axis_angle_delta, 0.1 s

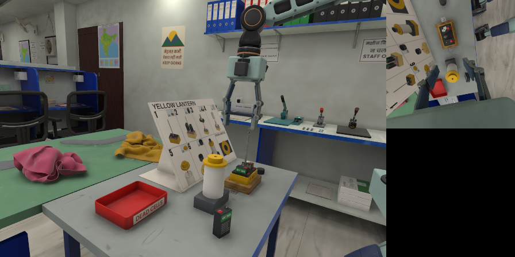R 482 82 231, 2 5 -100, -99 11 -1, 74. Base. Camera 317 721 337, 44 -88 -21, -89 -46 6

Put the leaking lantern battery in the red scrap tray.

position: -1.0 -5.0 0.0; rotation: 0.99 0.13 -0.03 1.5; gripper: 6.8
base: 0.0 0.0 0.0
